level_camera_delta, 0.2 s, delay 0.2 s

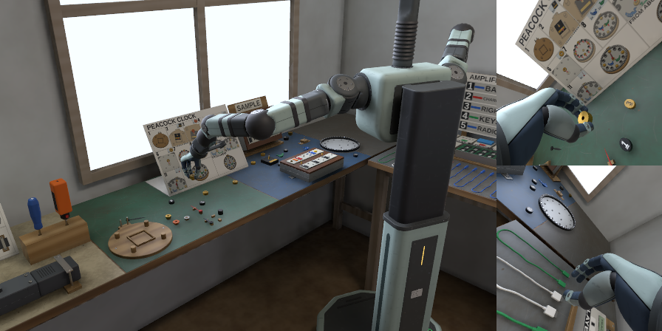R 758 685 1908, 0 100 1, -51 -1 86, 25, tips 13 21 104, 20 58 106, 5 58 105, -8 34 56. L -224 690 1497, 0 100 -1, 79 -1 -61, 15, tips 13 -25 104, 20 -53 105, 5 -53 105, -9 -36 47. Base. Camera 800, -1 40 92, 100 2 0

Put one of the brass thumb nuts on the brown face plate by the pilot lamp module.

R501500500500500500501t500500500i500500500m500500500r500500500 L578496513500444500486t501481493i498511496m500509496r500500500 B500500500
